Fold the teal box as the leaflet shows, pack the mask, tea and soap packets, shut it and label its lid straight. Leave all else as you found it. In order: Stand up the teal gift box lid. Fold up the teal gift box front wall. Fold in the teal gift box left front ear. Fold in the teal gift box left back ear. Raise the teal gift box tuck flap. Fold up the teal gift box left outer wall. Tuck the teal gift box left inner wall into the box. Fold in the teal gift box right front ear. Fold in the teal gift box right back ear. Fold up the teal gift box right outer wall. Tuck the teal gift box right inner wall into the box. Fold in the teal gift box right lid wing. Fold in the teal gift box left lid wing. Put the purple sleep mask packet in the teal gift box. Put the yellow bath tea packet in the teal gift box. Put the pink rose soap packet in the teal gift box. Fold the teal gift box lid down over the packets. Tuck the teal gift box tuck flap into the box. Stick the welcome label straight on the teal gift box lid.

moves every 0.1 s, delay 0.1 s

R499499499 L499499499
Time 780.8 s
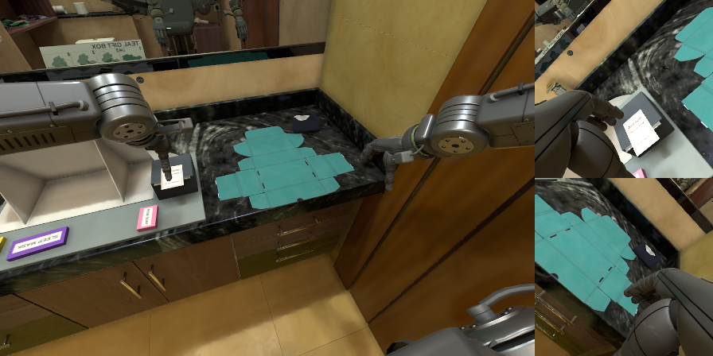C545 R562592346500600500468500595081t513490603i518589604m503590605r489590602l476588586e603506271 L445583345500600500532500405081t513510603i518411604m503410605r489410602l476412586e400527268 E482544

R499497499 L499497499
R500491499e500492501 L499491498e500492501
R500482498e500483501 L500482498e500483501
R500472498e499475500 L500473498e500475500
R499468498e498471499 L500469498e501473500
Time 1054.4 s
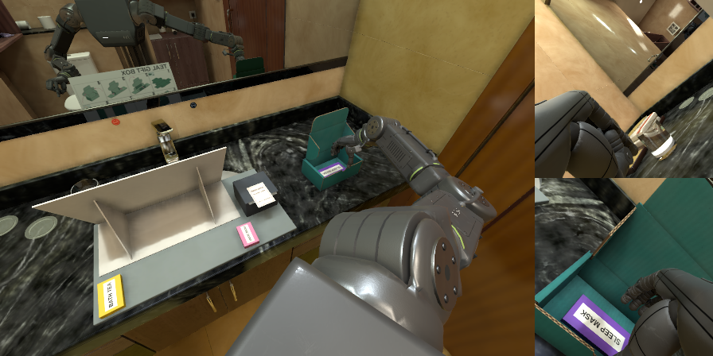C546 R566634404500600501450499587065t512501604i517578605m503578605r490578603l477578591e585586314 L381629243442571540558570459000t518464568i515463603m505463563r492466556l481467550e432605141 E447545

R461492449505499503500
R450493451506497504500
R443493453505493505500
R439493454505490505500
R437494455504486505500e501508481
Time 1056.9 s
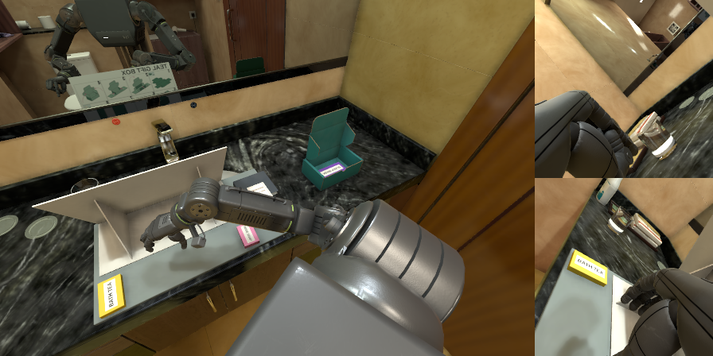C546 R434634318487599500402487484065t512501604i517578605m503578605r490578603l477578591e537614321 L381629243442571540559570460000t518464568i515463603m505463563r492466556l481467550e432605141 E447545

R431509458502479493500e417488500
R432509459502479493500
R436511461502481493500
R451519470501485495500
R469527480501490497500
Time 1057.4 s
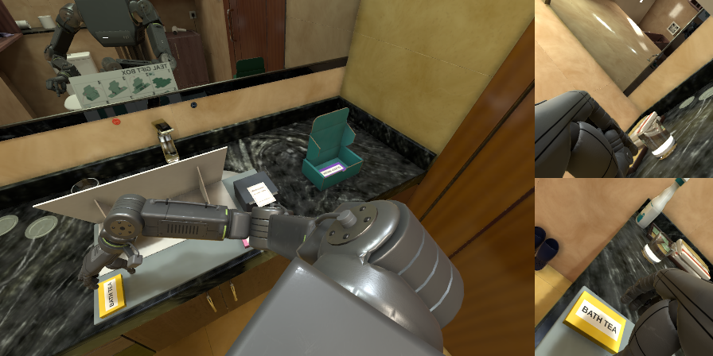C546 R406640301498600499410498456065t512501604i517578605m503578605r490578603l477578591e503611319 L381629243442571540559570460000t518464568i515463603m505463563r492466556l481467550e433605141 E447545

R485523490
hold
hold
hold
hold
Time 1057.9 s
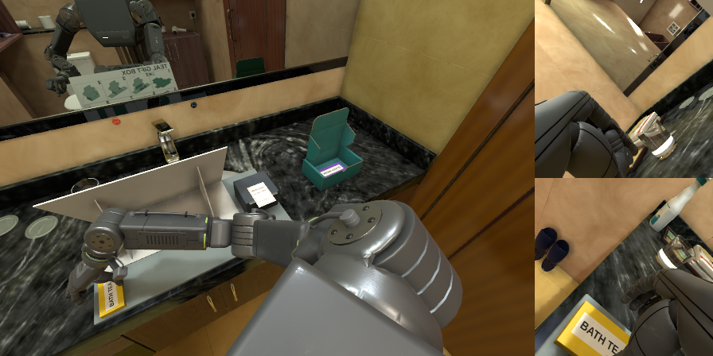C546 R401647298500600500413500450065t512501604i517578605m503578605r490578603l477578591e493610314 L381629243442571540559570460000t518464568i515463603m505463563r492466556l481467550e433605141 E447545

hold
hold
hold
R501499501
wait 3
R501507500500499500500t500498500i500502500m500502500r500502500l500503499
R500515500t500495500i500505500m500505500r500505500l500505498
R500521499
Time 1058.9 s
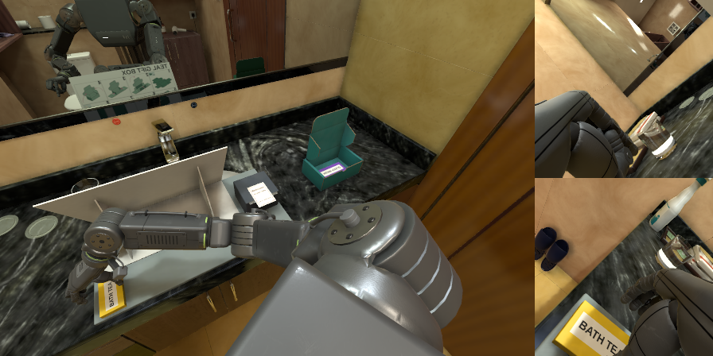C546 R400647298500600500413500450065t512500604i517578605m503578605r490578603l477578590e493609314 L381629243442571540559570460000t518464568i515463603m505463563r492466556l481467550e433605141 E447545

R500522499
R501519500
R501515500
R501509500
hold
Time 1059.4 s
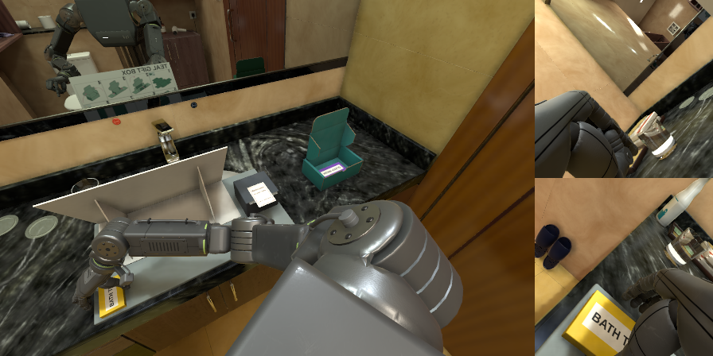C546 R400656298500600500414500450075t512496604i517583605m503583605r490583603l477583588e493611312 L381629243442571540559570460000t518464568i515463603m505463563r492466556l481467550e433605141 E447545

R501501500
hold
hold
Rt500506500i500495500m500494500r500497500l500496502
hold
Rt500506500r500496500l500496502
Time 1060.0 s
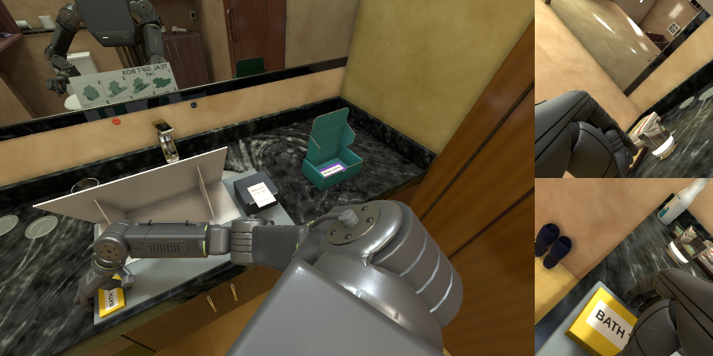C546 R400657298500600500414500450073t512497604i517582605m503582605r490582603l477582589e493611312 L381629243442571540559570460000t518464568i515463603m505463563r492466556l481467550e433605141 E447545

Rt500506500i500496500r500496500l500496502
Rt500506500i500495500m500499500l500496502
Rt500506500r500496500l500496501
Rt500505500i500496500r500496500l500495501
Rt500505500i500495500r500496500l500496500
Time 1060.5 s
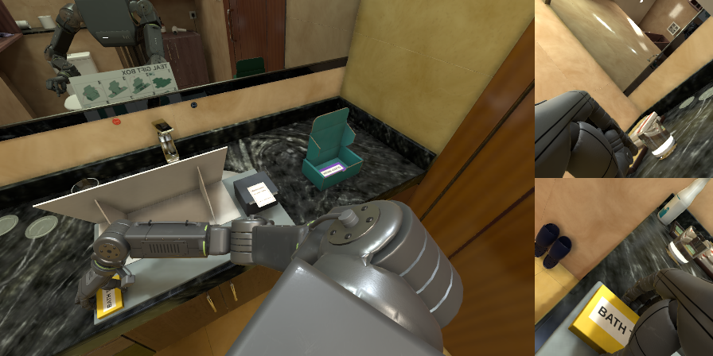C546 R400657298500600500414500450058t513506604i517574605m503578605r490577603l477575592e493611312 L381629243442571540559570460000t518464568i515463603m505463563r492466556l481467550e433605141 E447545

Rt500501500i501500500r500496500l499500499
Rt500505500i500498500m500498500r500496500l499503499
Rt501510500i500496500m500497500
Rt501513499i500494500m500496500r500499500
hold
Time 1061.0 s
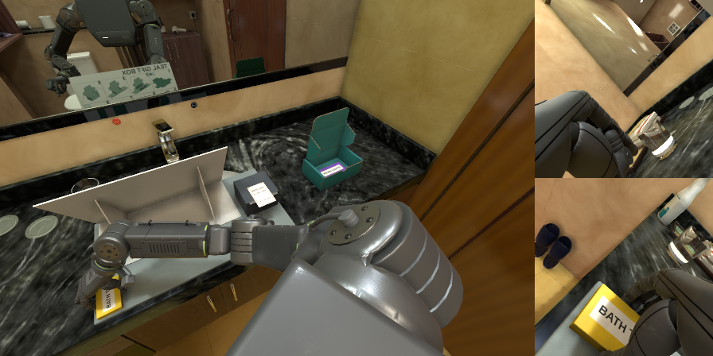C546 R400657298500600500414500450054t513508604i518573605m503578605r490572603l477569593e493611312 L381629243442571540559570460000t518464568i515463603m505463563r492466556l481467550e433605141 E447545

Rt500512499i500492500m500497500l500501499
Ri500490500m500497500l500501499
Rl499501498
Rl499502498
hold
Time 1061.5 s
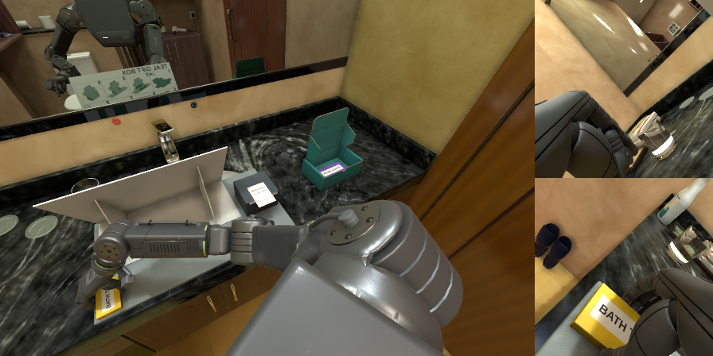C546 R400657298500600500414500450051t513510605i518573605m503574605r490573603l477568593e493611312 L381629243442571540559570460000t518464568i515463603m505463563r492466556l481467550e433605141 E447545

R501497500
R501488500
R501476500
R503462501
R508454504500502501500
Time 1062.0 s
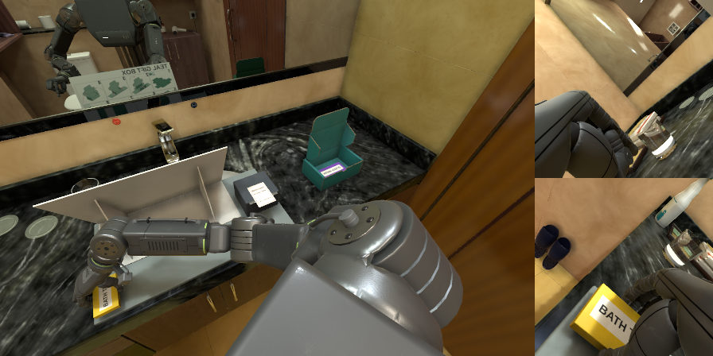C546 R400652298500600500414500450051t513510605i518572606m503574605r490573603l477570591e493611312 L381629243442571540559570460000t518464568i515463603m505463563r492466556l481467550e433605141 E447545

R523457513500506503500
R540466523499511505500
R557477533499516506500
R566483539499519507500
R571487541499521508500
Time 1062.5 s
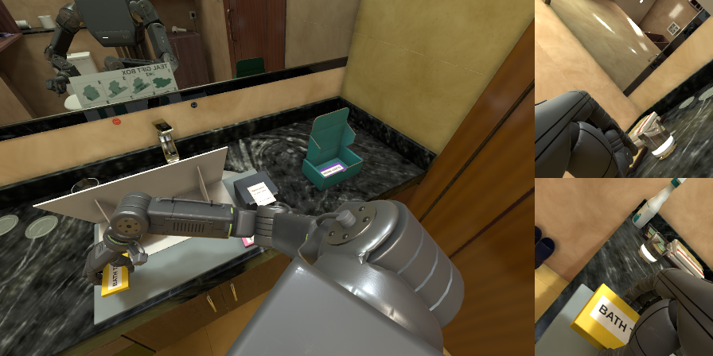C546 R413637306494600500408494462051t513510605i518572606m503574605r490573603l477570591e506611320 L381629243443571540559570460000t518464568i515463603m505463563r492466556l481467550e433605141 E447545

R572488542499521508500
R572489542498521508500
R572489541498521508500
R572489541499521508500e588473498
R572489541499521507500e585466492
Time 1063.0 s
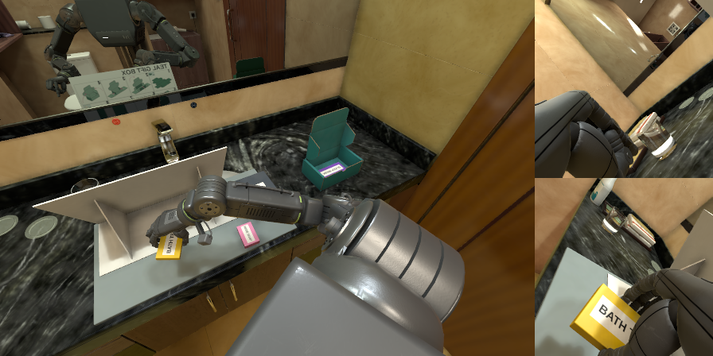C546 R442632324481598501402482493051t513510605i518572606m503574605r490573603l477570591e542609326 L381629243443571540558570459000t518464568i515463603m505463563r492466556l481467550e432605141 E447545

R572489541500521507500e580461486
R572490540499521506500e574461478
R572491539499521504500e565467468
R572493538499521502500
R573495537499522500500
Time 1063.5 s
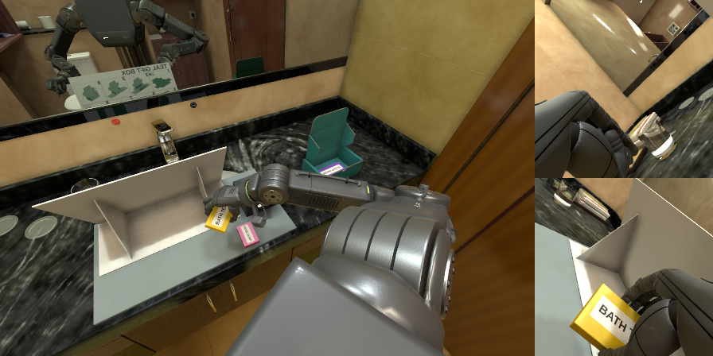C546 R472628341473596506407472523051t513510605i518572606m503574605r490573603l477570591e575595318 L381629243442571540558570459000t518464568i515463603m505463563r492466556l481467550e432605141 E447545

R575497537499522497500
R575498537499523495500e526500451
R575499537498523494500e517508453
R574501537497522494500t501512499i499491500m501499500r500498500e507516457
R573503537497522494500e504512467
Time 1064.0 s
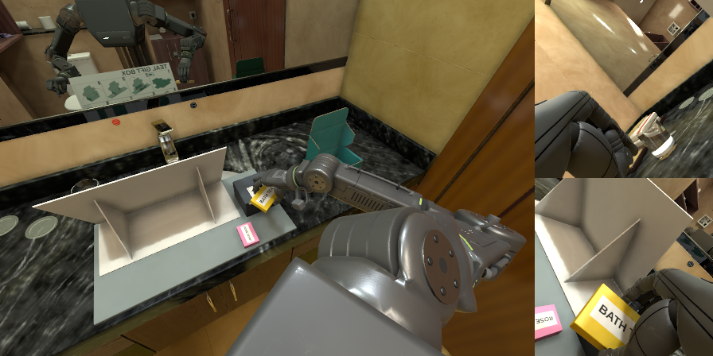C546 R502626357479597511418477552051t513510605i518572606m503574605r490573603l477570591e590591299 L381629243442571540558570459000t518464568i515463603m505463563r492466556l481467550e432605141 E447545

R571505539497522494500e498515476
R569506540497521495500e496513486
R567507541496521496500
R565507542496520496500
R564507543496518495500
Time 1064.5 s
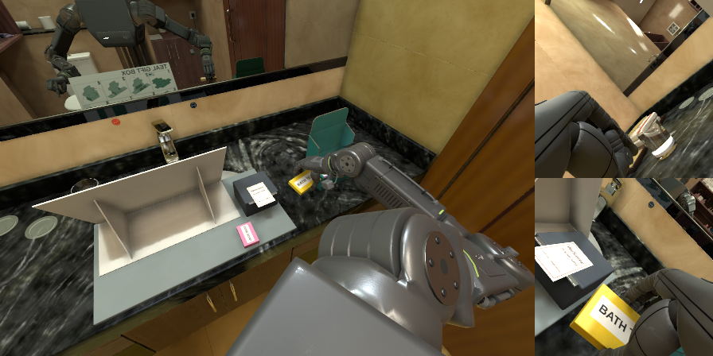C546 R531629374489599510436485575051t513510605i517573606m504574605r490573603l477570591e590597290 L381629243442571540558570459000t518464568i515463603m505463563r492466556l481467550e432605141 E447545

R562507544496515495500
R560506544495511496500
R558506545495508496500
R553505546495504495500
R546505546495502496500
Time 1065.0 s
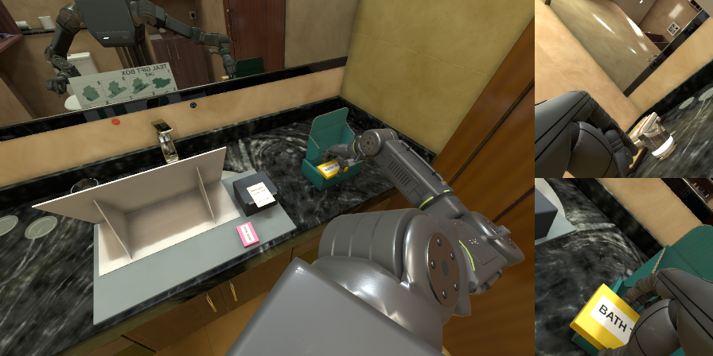C546 R556632393496600504449494586051t513510605i517573606m504574605r490573603l477570591e589593298 L381629243442571540558570459000t518464568i515463603m505463563r492466556l481467550e432605141 E447545

R529506548
R512508548498501497500
R499513543
R494519534
R495527521
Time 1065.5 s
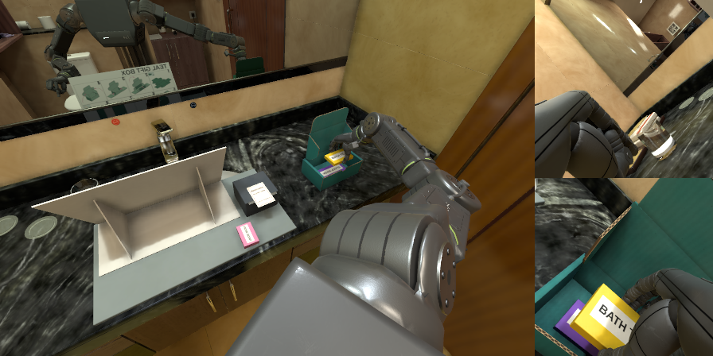C546 R564636412499600499450501586051t513510605i517573606m504574605r490573603l477570591e581586318 L381629243442571540558570459000t518464568i515463603m505463563r492466556l481467550e432605141 E447545

R498534511
R500539504
R500539502
R499534500
R499525500
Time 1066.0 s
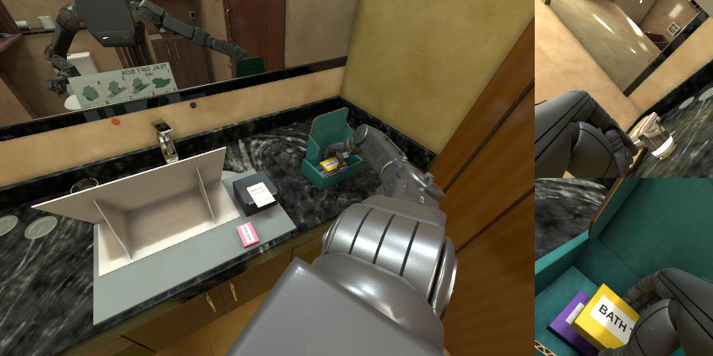C546 R563651417500600499450500587051t513510605i517573606m504574605r490573603l477570591e572590326 L381629243442571540558570459000t518464568i515463603m505463563r492466556l481467550e432605141 E447545

R500515499
hold
Rm499499500r501498500
hold
hold
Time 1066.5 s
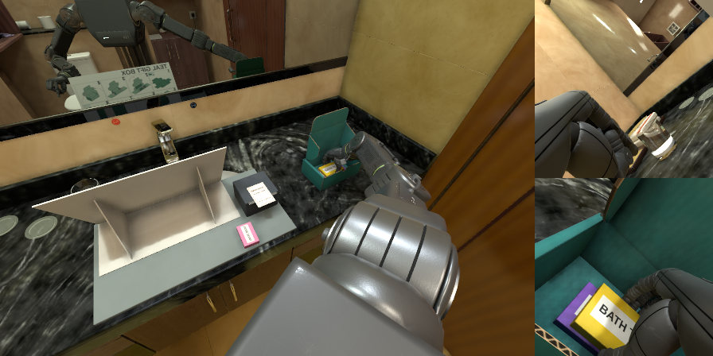C546 R563656417500600500450500587051t513510605i517573606m503574605r490573603l477570591e567592328 L381629243442571540558570459000t518464568i515463603m505463563r492466556l481467550e432605141 E447545

Rt500509499i500493500
Rt500503500i500498500m500499500r500499500
Rt500499500i500501500m500501500r500501500
Rt500499500i500501500m500502500r500502500l500502500
Rt500498500i500502500m500503500r500502500l500503500
Rt500498500i500502500m500503500r500503500
Rt500494500i500505500m500504500r500504500l501504500
Rt500493500m500502500r500503500l501505499
Rt500495500i500502500m501500500r499501500
Ri500499500l500503499
